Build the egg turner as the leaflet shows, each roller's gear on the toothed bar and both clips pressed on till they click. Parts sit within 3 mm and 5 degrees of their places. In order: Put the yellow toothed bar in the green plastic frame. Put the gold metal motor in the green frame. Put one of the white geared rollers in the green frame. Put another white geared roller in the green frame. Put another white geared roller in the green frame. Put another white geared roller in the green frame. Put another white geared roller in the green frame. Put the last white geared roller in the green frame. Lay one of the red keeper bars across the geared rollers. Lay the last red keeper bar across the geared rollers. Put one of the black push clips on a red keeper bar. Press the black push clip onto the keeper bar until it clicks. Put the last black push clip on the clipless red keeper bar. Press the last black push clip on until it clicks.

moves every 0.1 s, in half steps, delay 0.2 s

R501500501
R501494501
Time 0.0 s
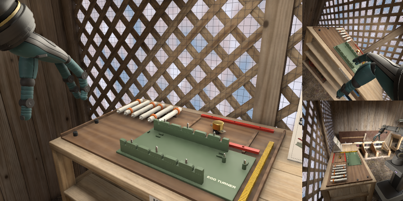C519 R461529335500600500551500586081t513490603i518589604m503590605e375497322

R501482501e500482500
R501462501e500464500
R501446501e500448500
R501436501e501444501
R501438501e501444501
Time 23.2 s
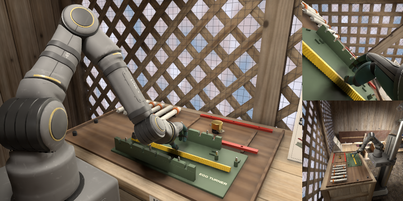C519 R520597417524591533554459574024t513522604i518559605m503558605e455503400

R507506510t499495501e502508504
R507506510e503508506
R509504511e502506504
R512498514e500502503
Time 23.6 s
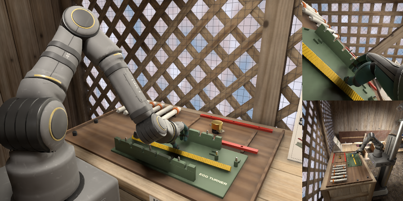C519 R521598419524591533554459574026t513519605i518559605m503558605e455504401

R510492513t500498500
R509482508499500501500
R503472500497500506500t500502499
R501464490493498513500t501503499
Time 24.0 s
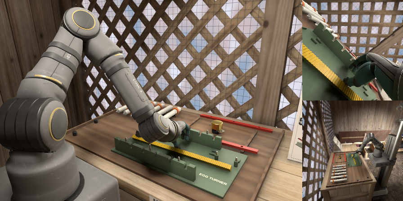C519 R523598421524591533554459574029t512516605i518559605m503558605e455504401

R497468475485496527500
R494474461477496542500t500502500
R495488456475496543500e508468457
R498502462478496534500e512488479
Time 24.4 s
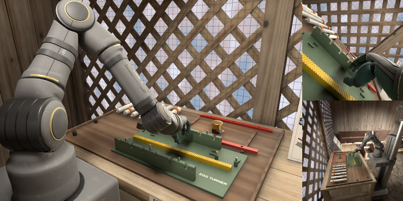C519 R522593420517594530555466576027t513519604i518559605m503558605e454498396

R498514476485496522500e513506501
R500520489
hold
hold
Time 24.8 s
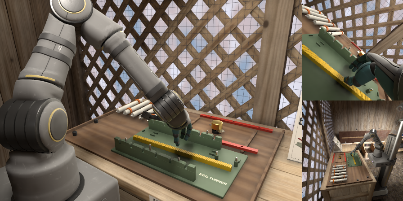C519 R521593413497598518559488580026t513520605i518559605m503558605e456494391

R500502500
hold
hold
hold
R500514500
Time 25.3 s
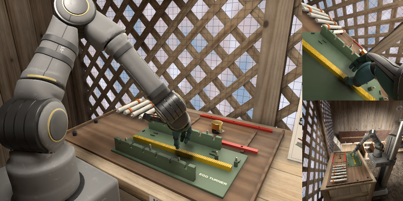C519 R521594412495599516558490581026t513520605i518559605m503558605e456496392

R497526500501500501500
R497534500
R499532499t500503500i500498500m500497500
R500524500t500505500i500496500m500495500
R500514500t500505500i500496500
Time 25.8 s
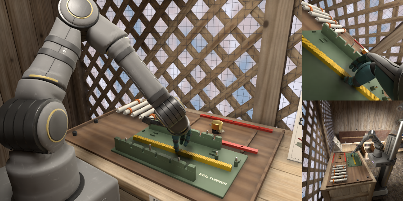C519 R520598412494598517558490581026t513520605i518559605m503558605e458498394

Rt500505500i500495500m500495500
R501502499t500505500i500495500m500495500
Rt500505500i500495500m500495500
Rt500500499i500495500
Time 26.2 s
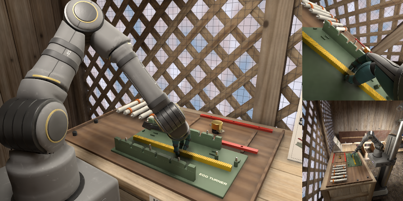C519 R520601413494598517558490581016t513525605i518554605m503553605e460500396

Rt500503499i500499499m500499499
Rt500508498i500497499m501498499
Rt501513496i500495497m501497498
R501500501t501514496i500493498m500496498
R501492501m500495498
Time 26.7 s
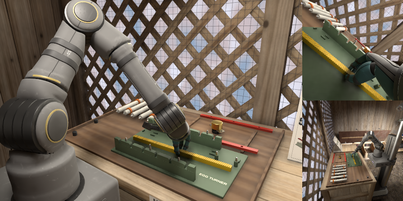C519 R520601412494598517558490581011t513527605i518551605m503551605e460500396

R501474501t501512496i499493498
R507452507507502496500
R516432521515502490500e478466471
R529420536526504481500e480470472
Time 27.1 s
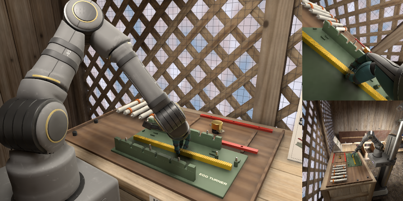C519 R520600413494598517558490581009t513529604i518551605m503551605e459499395

R538416550532504475500e485478478
R538440547531504477500e496494493
R528482535524502484500
R516518518514502491500
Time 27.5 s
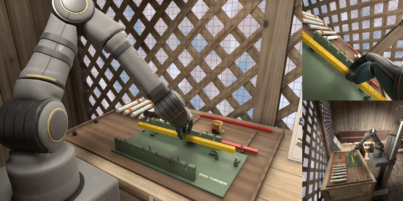C519 R524588418503596528558475577009t513529604i517551605m503550605e456494390

R509530508
R503524503
hold
hold
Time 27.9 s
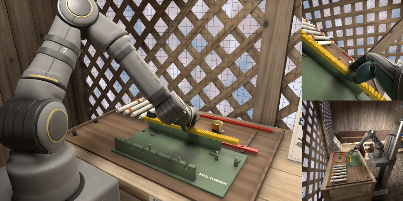C519 R528587423511592538557463573009t513529604i517551605m503550605e458497393

hold
hold
R501518499501496501500
R503538500503494503500
R504554501503494503500
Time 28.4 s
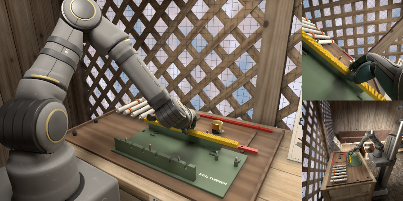C519 R528588423511592539557462573009t513529604i517551605m503550605e459498394

R504556504
R501546501
R500534500
R500522500
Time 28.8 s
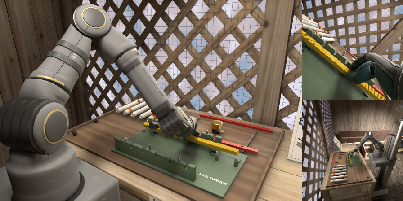C519 R528596423509591540555462574009t513529604i517551605m503550605e464504398

R501516499
Re503512508
hold
hold
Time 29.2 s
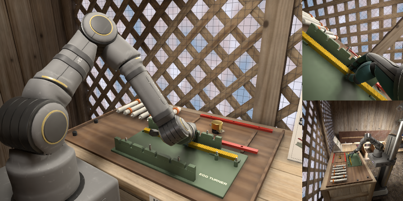C519 R528601424509591540555462574009t513529604i517551605m503551605e466508400

hold
Rt500508498i500493498m500496499
R500498500t500503499i500498499m500499499
Rt500499500i500501500m500501500
Rt500499500i500501500m500501500
R501498499t500498500i500502500m500502500
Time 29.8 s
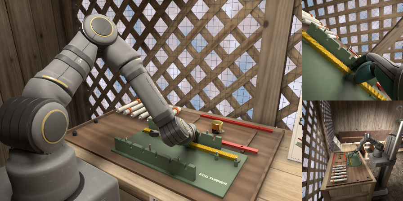C519 R528601424509591540555462574010t513529604i518552605m503551606e466508400

R501494499t500498500i500502500m500502500
R501478499t500494500i500505500m500505500
R501458501i500504500
R510430510499508501500i500502500
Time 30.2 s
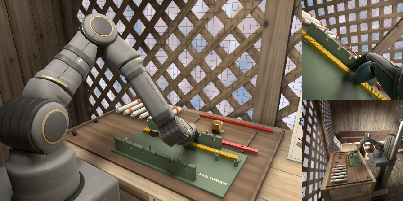C519 R528601423509591540555462574014t513527604i518554606m503554606e466508400

R522414521496522504500t500497500i500501500
R546426539493544507500t500493501i500506500m500506500e441450472
R565452557490564513500t500488501i500512500m500511500e449478495
R578478569490578516500t500485500i500514500m500515500
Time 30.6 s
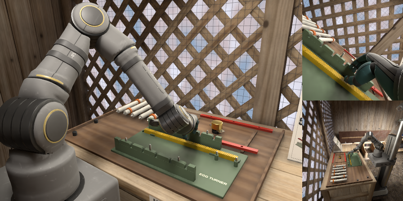C519 R530591425510592539558463572023t513522604i518558606m503558606e461500396

R584488575493584519500
R584492575495586517500
R586494575498586517500
R585492573499584516500i500501500
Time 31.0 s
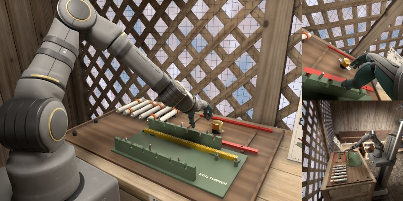C519 R542585435515595529585473545051t513508605i518571606m503572606e455498396

R578496566502578516500
R559514551503562514500
R539534535503542508500
R520540517502522504500
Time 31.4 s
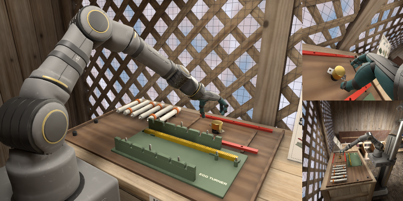C519 R556584447518596519598482500056t513505604i518573606m503574606e465505398

R509532505
R503518500
hold
hold
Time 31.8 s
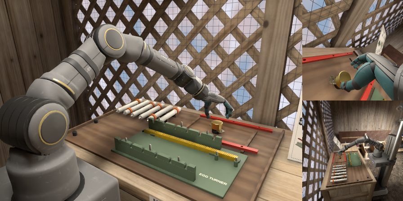C519 R561589451517597517597486481056t513505604i518573606m503574606e470515402

hold
R500514500500502500500
R500528500501506499500
R500536500
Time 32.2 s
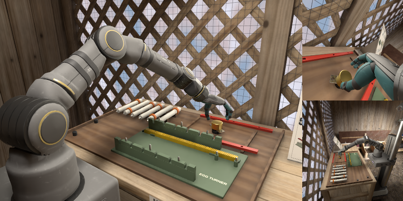C519 R561590451517597517597486481056t513505604i518573606m503574606e470515403

R500534500t500503500i500498500m500497500
R501524499t500505500i500496500m500495500
R501516499t500505500m500495500
R501508499t500505500i500496500m500495500
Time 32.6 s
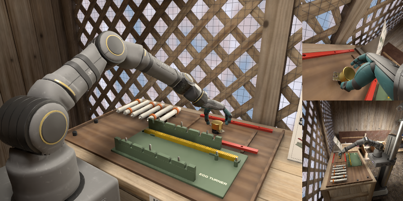C519 R561596451518597517597486478053t513506604i518572606m503573606e470519405

Rt500505500i500496500m500494500
Ri500496500m500494500
Rt500504500i500495500m500494500
Rt500504500i500495500m500494500
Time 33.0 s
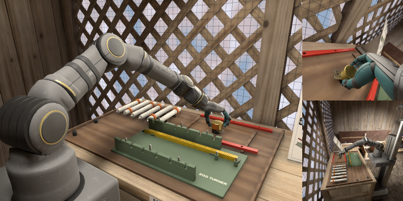C519 R561598451518597517597486478042t513512604i518567606m503566606e470520405

Rt500499500i500494500m500499500
Rt500503500i500498500m500498499
Rt500509499i500496499m500497499
Rt501515497i500493498m500495498
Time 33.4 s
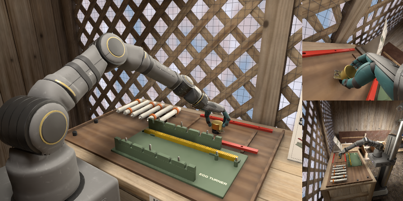C519 R561597451518597517597486478038t513512605i518563606m503562606e470520405

Rt501515497i500492498
R499500499t500515497i499491498m501493498
hold
hold
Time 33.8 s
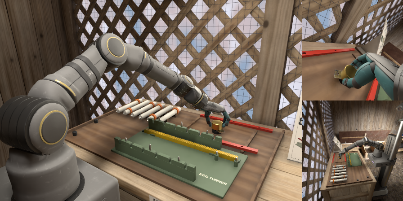C519 R561598451518597517597486478035t513514604i518563605m503562605e470520405

hold
R501480499
R500458494501498501500
R498434470501490501500
R493424438501480501500
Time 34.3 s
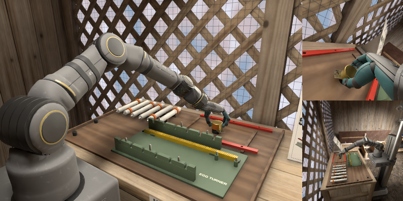C519 R561597451518597517597486478035t513514604i518563605m504562605e470520405

R489428398499466501500
R485440372499456501500
R482454369500454503500
R482464377500458503500
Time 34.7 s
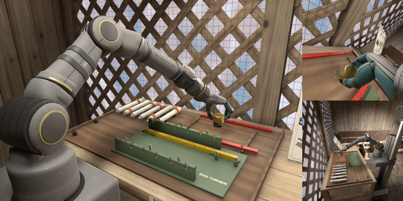C519 R560586443516597519598486488035t513514604i518562605m504562605e468507398

R484468393501462501500
R487472410500468500500
R488476422500472500500
R491478431499474501500
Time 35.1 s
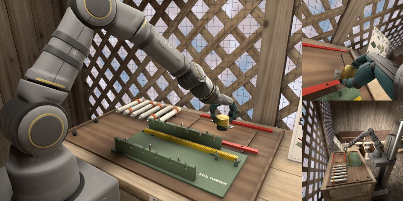C519 R557579422509597523598488513035t513514604i518562605m504562605e470492377

R493482432499476501500
R493502429500474500500
R491534422501472501500
R494558436503478500500
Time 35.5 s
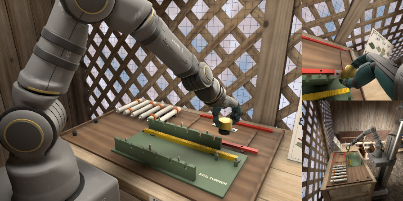C519 R555576409506597523595488528035t513514604i518562605m504562605e473488356

R498568459503486500500
R498562484
R498548496
R501528499
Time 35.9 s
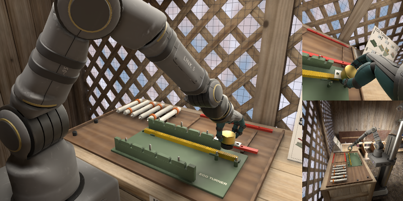C519 R553583398503597524591487541035t513514604i518562605m504562605e479493340

hold
hold
hold
hold
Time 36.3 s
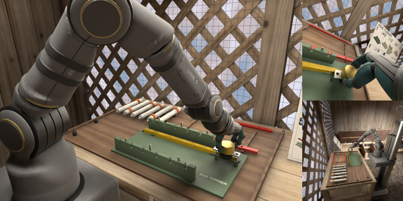C519 R553590398502597524590488541035t513514604i518562605m504562605e482495342

hold
hold
R500498503
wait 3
R499512501497502500500
R499522504496504499500
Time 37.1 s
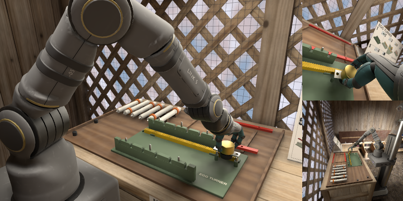C519 R553590398502597524590488541035t513514604i518562605m504562605e482495342

R500526506497504497500
R501522501
R500516500
R500512500t502515498m500494499
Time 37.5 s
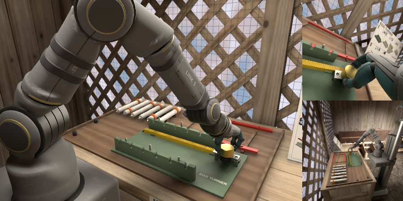C519 R553593398503597523591487540035t513514604i518562605m504562605e482494347

hold
hold
hold
R501502501t501511498i500493499m500496499
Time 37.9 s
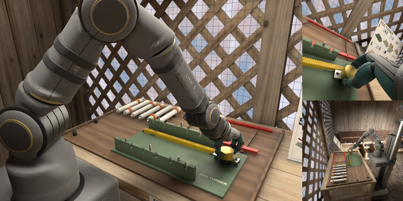C519 R553595398504597523591487540035t513514605i518562605m503562606e483495349

R501504501t500504500i500498500m500498500
R500502500t500499500i500501500m500501500
Rt500499500i500501500
R500498500t500498500i500502500m500502500
R501492501t500498500i500502500m500503500
R501476501t500495500i500506500m500507500
R499458504i500506500m500508500
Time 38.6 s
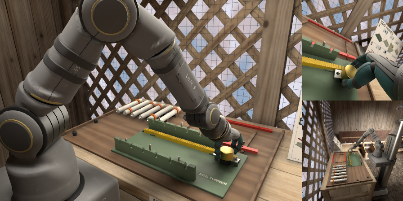C519 R553595398504597523591487540040t513512605i518565605m503564606e483495349

R491438524500504500500t499497500i500505500
R480430550501506501500t499505500i500496500m501495500
R468446580500510503500m501494500
R461470598502512504500m500494499
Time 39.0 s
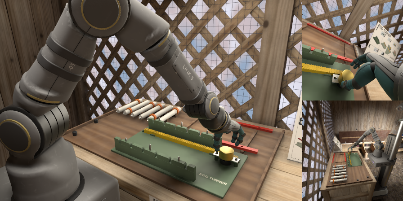C519 R552588400504597523591487539051t513508605i518571605m503571606e480493348

R458486607503512503500t500504500i500495500m500494499
R458490610503514503500t500504500i500495500
R457492608503514503500t500504500m500497500
R456492610503518503500
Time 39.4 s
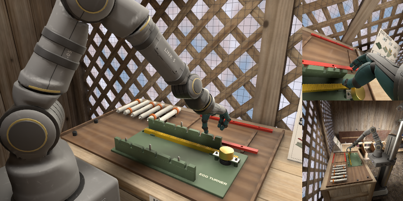C519 R546583416503597524594489532037t513514605i518564605m504563605e472488362

R456494610506522503500t500501500
R454494614506526503500t500501500
R452494623510536504500
R448492635511546505500
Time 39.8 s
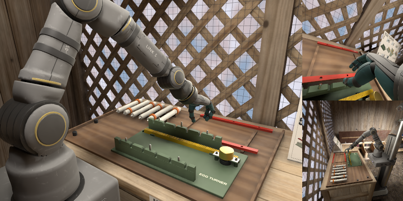C519 R539582434504597526597491521032t513517605i518561605m504561605e462490380

R442490644517560505500
R439488647521570504500
R437490647523576502500e418636588
R437498644524576501500
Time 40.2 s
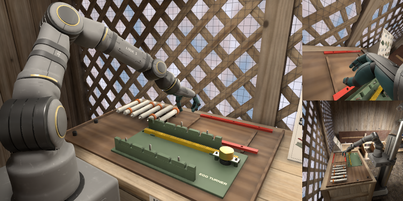C519 R530581456508595531600494492031t513517605i518561605m504561605e445501400

R442522630521572498500
R451546606520560497500
R466566567513540498500
R482570533507522498500
